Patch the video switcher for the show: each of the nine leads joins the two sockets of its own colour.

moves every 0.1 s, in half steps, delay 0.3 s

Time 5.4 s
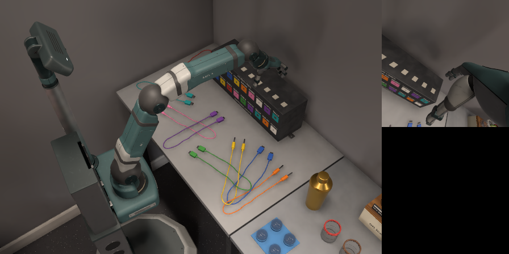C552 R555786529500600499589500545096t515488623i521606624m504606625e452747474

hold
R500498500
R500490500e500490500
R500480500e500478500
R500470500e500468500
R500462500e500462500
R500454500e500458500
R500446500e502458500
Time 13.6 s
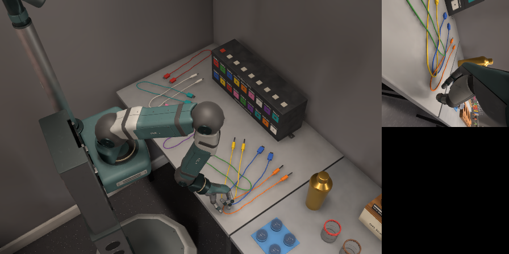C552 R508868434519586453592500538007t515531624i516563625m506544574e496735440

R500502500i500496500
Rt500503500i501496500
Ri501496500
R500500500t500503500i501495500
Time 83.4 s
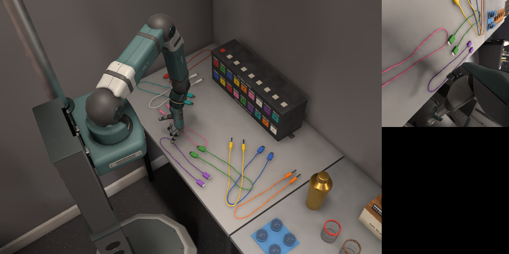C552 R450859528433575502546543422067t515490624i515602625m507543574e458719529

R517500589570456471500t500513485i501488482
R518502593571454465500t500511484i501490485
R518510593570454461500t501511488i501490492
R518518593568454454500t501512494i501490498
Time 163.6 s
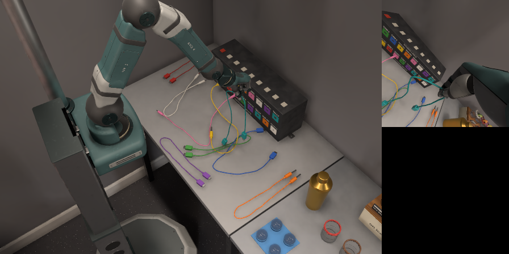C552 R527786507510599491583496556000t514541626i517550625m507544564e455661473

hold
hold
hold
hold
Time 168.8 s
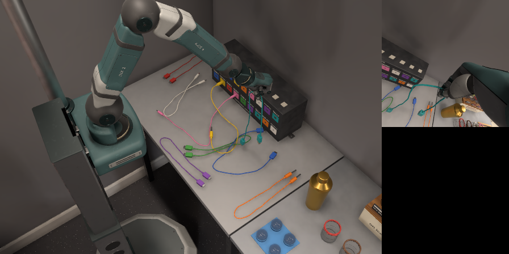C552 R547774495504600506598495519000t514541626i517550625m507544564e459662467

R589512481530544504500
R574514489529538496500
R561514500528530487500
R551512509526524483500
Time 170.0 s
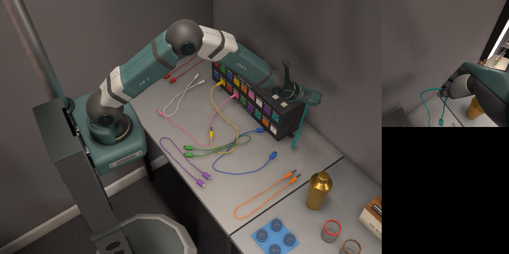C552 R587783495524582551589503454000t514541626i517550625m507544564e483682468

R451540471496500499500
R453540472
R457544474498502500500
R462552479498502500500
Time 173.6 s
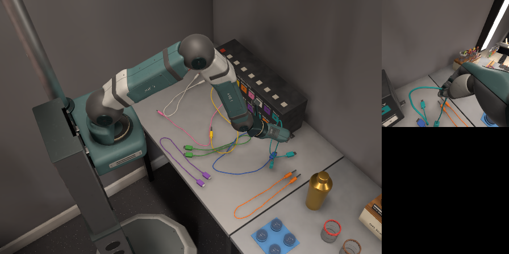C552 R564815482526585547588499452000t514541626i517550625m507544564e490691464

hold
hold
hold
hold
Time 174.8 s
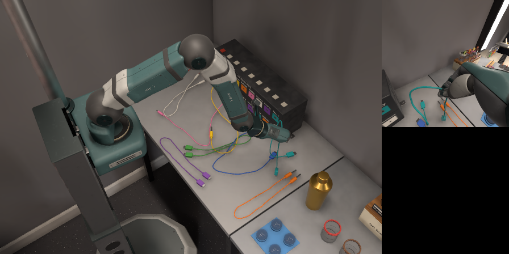C552 R565815481526585546587499452000t514541626i517550625m507544564e490692464

R502498496
R503500492
R504502486500502500500
R493514475500504500500
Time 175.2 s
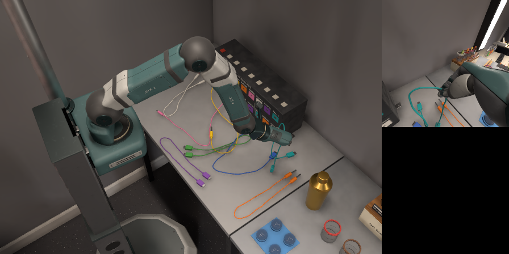C552 R566815478527585546587499450000t514541626i517550625m507544564e490692463

R476526465500506498500
R453534456500508500500
R438536452500510500500
R428536450500510500500
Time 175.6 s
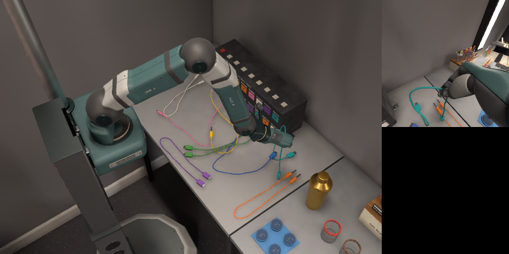C552 R565817474528585545585499448000t514541626i517550625m507544564e491694460

R423538454500510500500
R427544456496508499500
R430552461494504501500
R434556463492502501500
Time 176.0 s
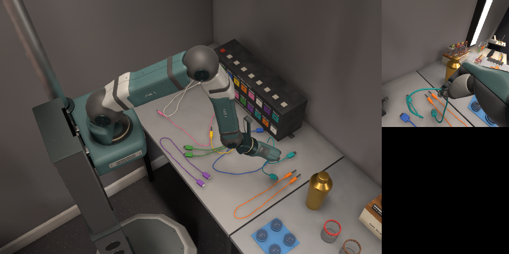C552 R552825464532584543582499442000t514541626i517550625m507544564e493697455

R436558465490500501500
R436562465490500501500
R438564468490500503500
R445570473492500503500
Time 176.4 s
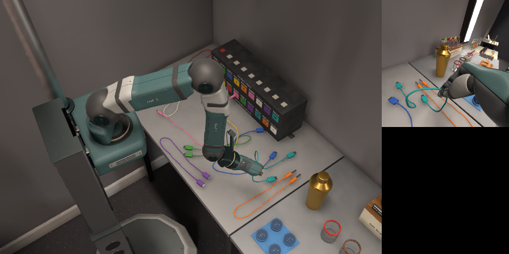C552 R537836456533586538580496440000t514541626i517550625m507544564e497707450

R455576476492500501500
R460584481492500501500
R464584483494500501500
R470574486496500501500
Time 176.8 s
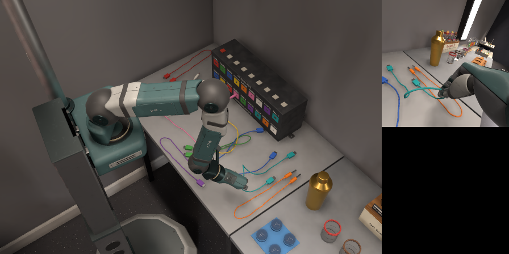C552 R524851449532589532580493441000t514541626i517550625m507544564e501723444

R475556489496500501500
R487530492
R494510497
hold
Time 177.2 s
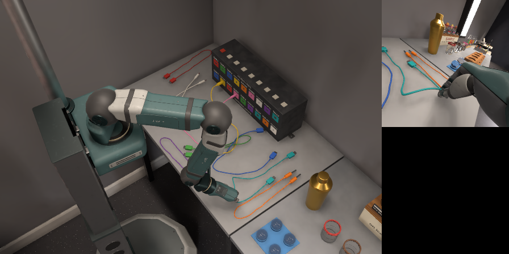C552 R517868446531591528580491441000t514541626i517550625m507544564e501740441

hold
hold
hold
Rt501505498i500497499m500500502
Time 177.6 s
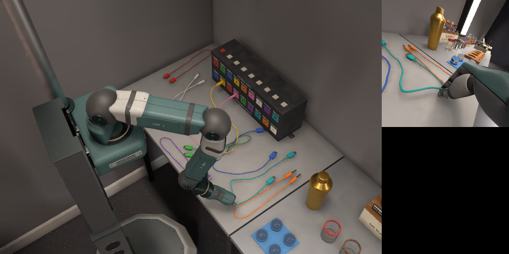C552 R516870446531591528580491441000t514541626i517550625m507544564e501742441

Rt501495499i499507500m500500506
Rt501488499i498517502m500501507
Rt501487499i498516500m500500506
Rm500500505
Rt500496500i500503499
Rt500499500
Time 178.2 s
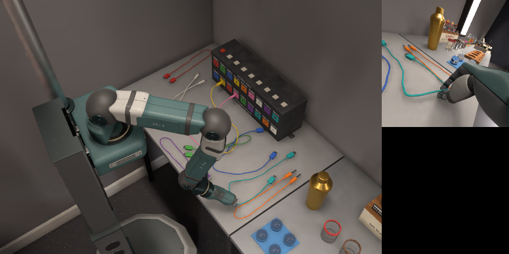C552 R516870446531591528580491441006t515532625i515562626m507544571e501742441

hold
hold
R500496498
R493470491500502500500
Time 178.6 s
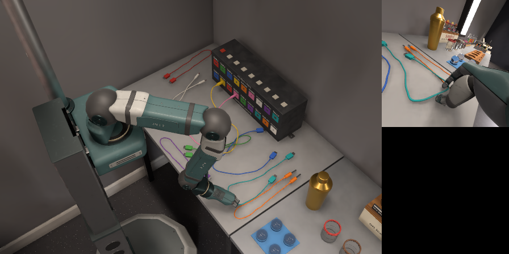C552 R516870446531591528580491441012t515528624i515565625m507544574e501742441

R481444491500504500500
R467446524506500503500
R456464563511494506500t500504500i500496500
R447484594515488510500t501512497i501490497m500499499
R444496608517484512500t500504500i500496500m500499500
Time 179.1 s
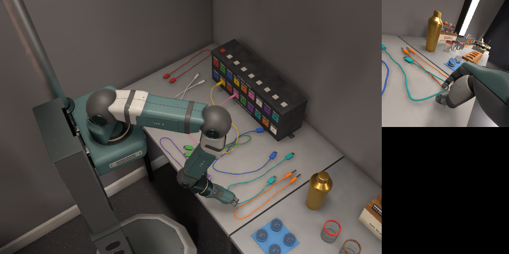C552 R513862445531591527579491440012t515528624i515565625m507544574e501734441

R441502613516480514500t501513496i502487496m500500499
R443504616516478514500t499497501i499503501m500500501
R442502618514476516500t501510497i502491497m500500499
R442502620512474518500t500493502i499507502m500500501
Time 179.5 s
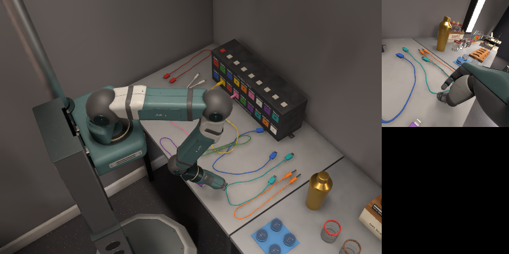C552 R501859465521589540585504447001t516535623i516559624m507543574e502733460

R442502618510472517500t500494502
R442502620508472517500
R442502620506472519500i499503501
R442500620504474519500
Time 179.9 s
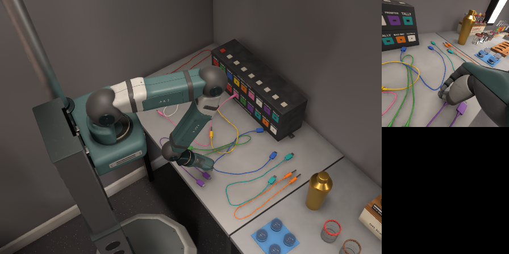C552 R488860490502586550592519465000t516538623i517556624m507543574e497731487

R442500622504476519500
R440500621502478518500
R440502621498480518500
R440502619496482518500
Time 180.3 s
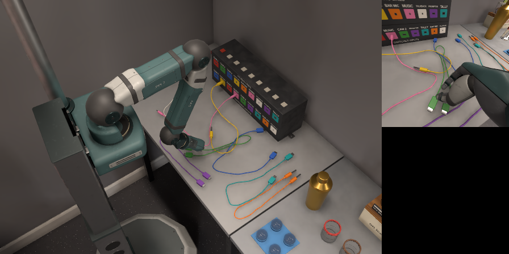C552 R476860514480583552593532484005t515532625i515561625m507544575e481726512

R440500619496484518500
R438500619494488515500
R438500619492490515500
R441500613492494513500
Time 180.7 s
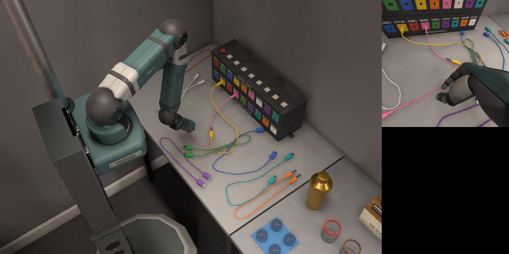C552 R462860539462580546590544497005t515532625i515561625m507544575e462719527

R452500593493496509500
R465500566495498507500
R481500536
hold
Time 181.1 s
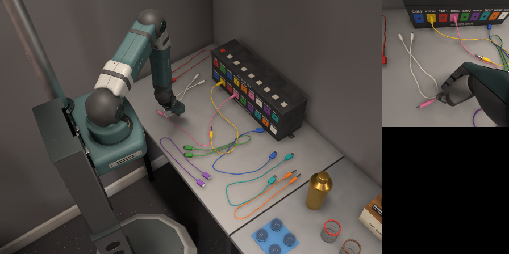C552 R450861564451578539585553499005t515532625i515561625m507544575e446718534

hold
hold
R499510496511488491500
R497522494525476481500
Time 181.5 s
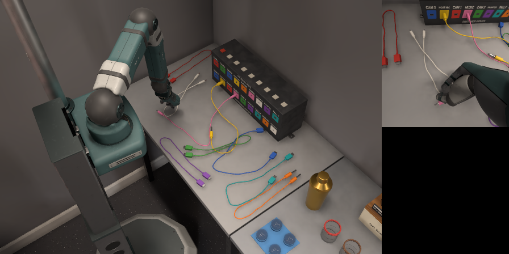C552 R446861570449578538583555498005t515532625i515561625m507544575e444718535

R495532491531470476500
R495536491532472472500
R497536494523482481500
R496530498509492491500
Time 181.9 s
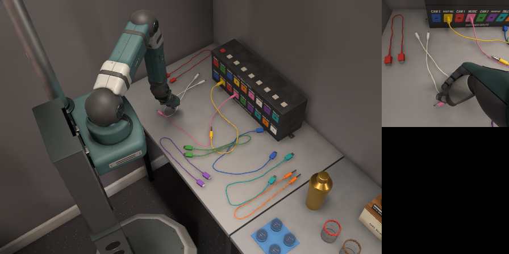C552 R446864570452577541587547514005t515532625i515561625m507544575e444725536

R489518509504494497500
R479506523506492497500
R461502539509486495500
R443504551511478493500
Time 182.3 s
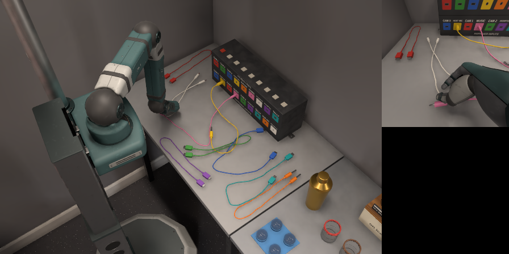C552 R445871569455577545589534531005t515532625i515561625m507544575e443734537

R428504541516472488500
R421504522518468484500i500502501
R415504499518466484500
R414504483518468484500i500502501
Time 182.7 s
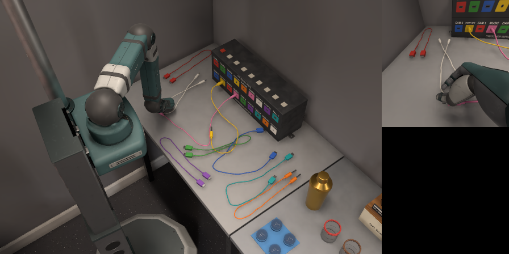C552 R437871577454576545587528541004t515532625i516560625m507544575e437737539

R416504465514470488500
R419504455509472491500i499501500
R425504454507476493500
R433504457505478495500i499500499
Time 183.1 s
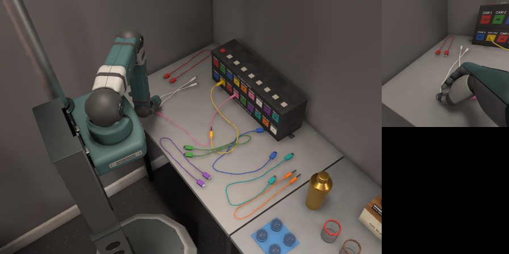C552 R418871577452576544575509566006t515532625i516562626m507544575e423744541

R448504467502484496500
R463506475500490500500i500499499
R469510478500492502500i500498500
R470512480500492502500i500498500
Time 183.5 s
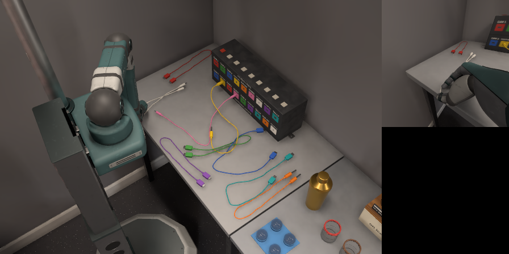C552 R405872569450577540564502577006t515532625i515563626m507544575e415746541

R470510480500492500500i500499500
R470508480500492500500
R483504492
R499502506
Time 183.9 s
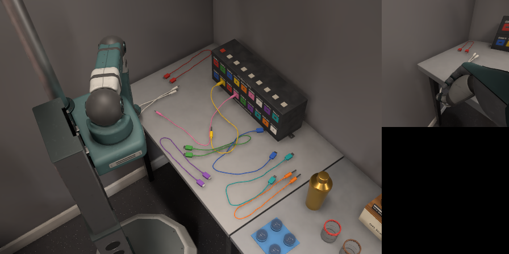C552 R398874563447577536558501581005t515532625i515561625m507544575e408750540

R502506512
R496512512
hold
hold
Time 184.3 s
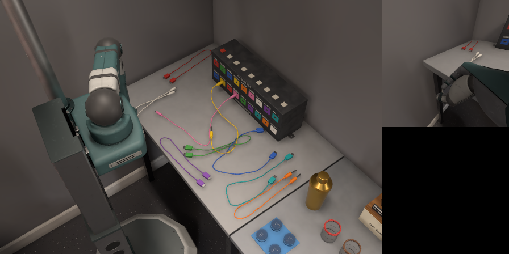C552 R395875562446577535556501583005t515532625i515561625m507544575e407750539

hold
R502478500497498496500t500497499i500503500
R502458498495492489500
R499460490494486483500t500498500
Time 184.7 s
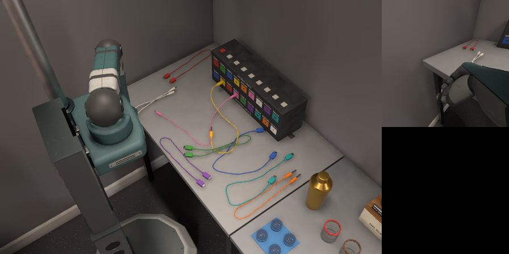C552 R394876564446577535556501583005t515532625i515561625m507544575e407751539

R497476479493480479500
R494492481493478477500
R496502485494482481500
R497504492497490490500
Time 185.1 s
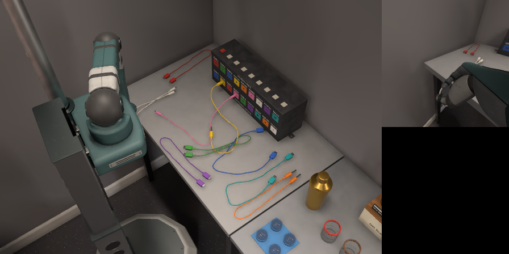C552 R395870562451583528549500587009t515529624i516564625m507544575e406741541

hold
hold
hold
R501514496
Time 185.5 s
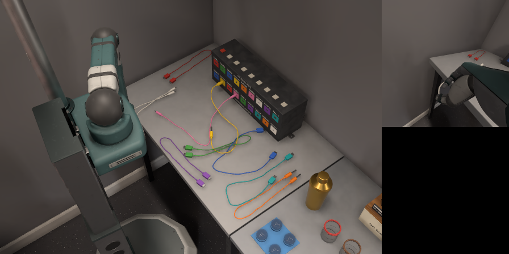C552 R395870559458588520539497592009t515529625i516564625m507544575e405740541

R501528494
R501536496
R500538500
R500532500
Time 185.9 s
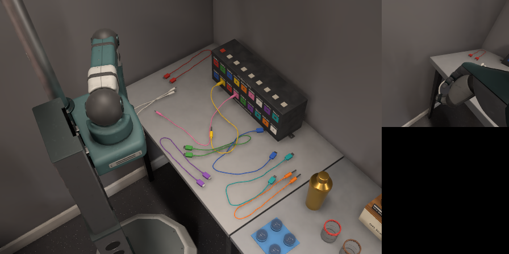C552 R395873558458588520540498592009t515529625i516564625m507544575e405743540

R500522500
R500512500
hold
hold
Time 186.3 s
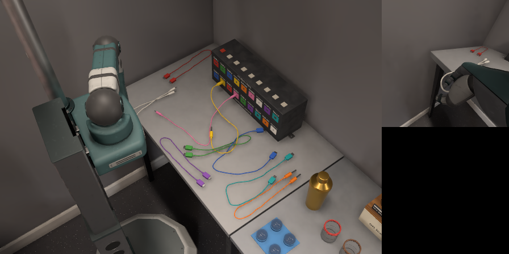C552 R394880558458588520539498592009t515529625i516564625m507544575e405749539

Rt500506500i500496500
hold
Rt500506500i500496500
Rt500505500i501496500
Rt500505500i501496500
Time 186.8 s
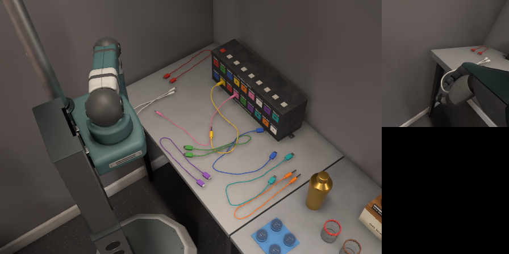C552 R394880558458588520539498592006t515532625i516562625m507544575e405750539

Rt500505500i501496500
Rt500505500i500496500
Rt500506500i500496500
Rt500506500i500495500
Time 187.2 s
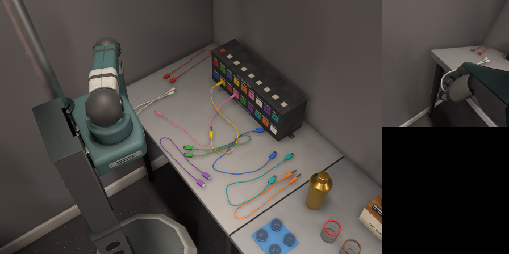C552 R394880558458588520540498592000t515538625i516557625m507544575e405750539

Ri501495500
Rt500505499i501494499
Rt500506499i501496499
Rt501510497i501493498m500500498
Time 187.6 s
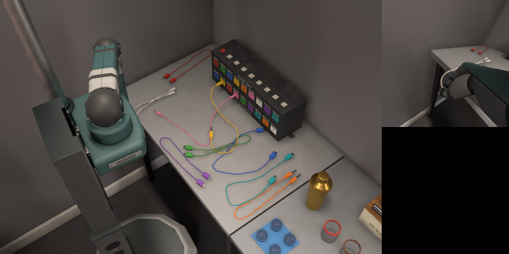C552 R394880559458588520540498592000t515543625i516554626m507544575e405750539

Rt501512496i501491497m500500497
R500490500498500500500m500500497
R502464500494504503500t501511497m500500497
R504436502493508505500m500500497
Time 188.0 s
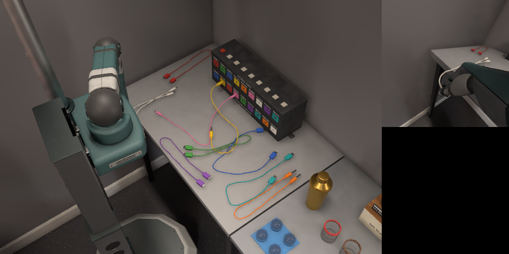C552 R394880558458588520540498592000t515543625i517553626m507544574e405750539

R507412505495512507500m500500497
R509414505497512508500m500500497
R506452503m500500497
R500486500500502502500m500500497
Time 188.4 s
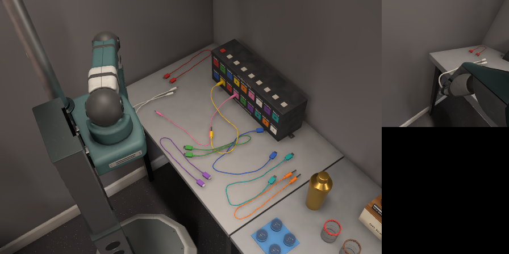C552 R395870559456588519543502590000t514544625i516553626m507544570e406736541

R498500500m500500497
hold
Rm500500498
R500498500
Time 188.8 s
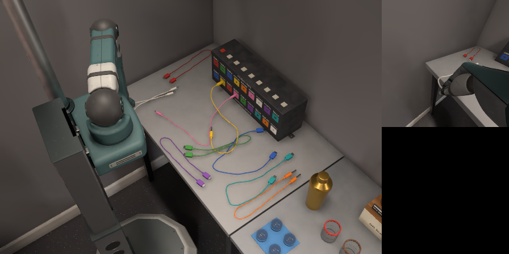C552 R396861559454587520547504588000t514544625i516553626m507544567e407730541

R509476505500502500500
R521446513500506500500
R531416522494512503500
R539396529487518504500
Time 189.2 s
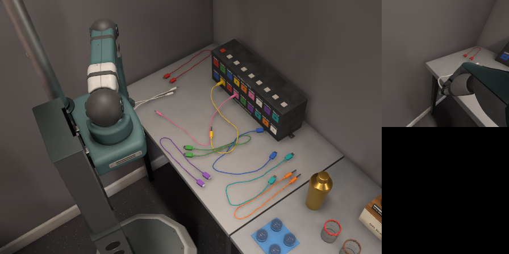C552 R396861560454587520547504588000t514544625i516553626m507545565e407730541

R546390534487520506500
R552392535493520505500
R559398540506518503500
R569408545514518500500
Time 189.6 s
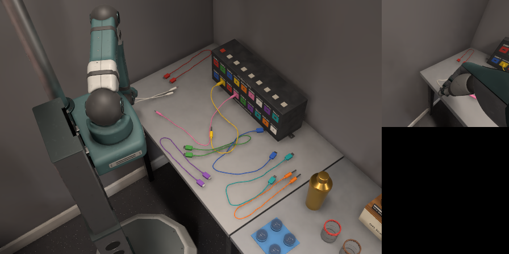C552 R403842565454587520556510582000t515544625i516553626m507545565e414704535

R574414550510518499500
R578416554504518501500
R581424559500514498500
R585436561501510494500
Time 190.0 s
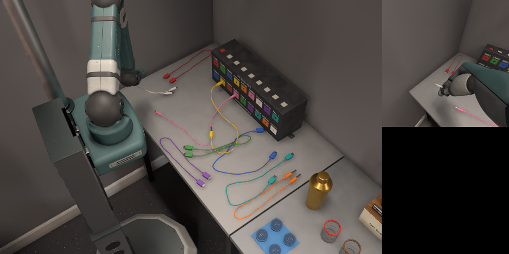C552 R417821574456585530566508574000t515544625i516553626m507545565e423686526

R592448566499508492500
R598460569499508492500
R598460569499506492500
R589456562499506492500
